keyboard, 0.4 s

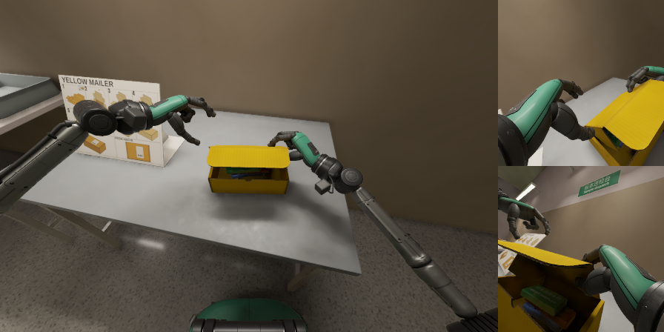R 78 344 398, -74 50 45, -17 -79 59, 3, tips 13 38 123, 23 57 125, 7 55 124, -10 43 56, -22 42 51. L -128 265 395, 52 81 25, -37 48 -79, 76, tips 15 -2 124, 24 -92 126, 6 -92 125, -10 -40 66, -22 -39 60. Base. Head 0 38. Camera 1267, 0 73 68, 100 0 0

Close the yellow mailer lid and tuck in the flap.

R> x3 index 0 1 0 middle 0 3 1 L> d65 r45 w4 k10 q6 j10
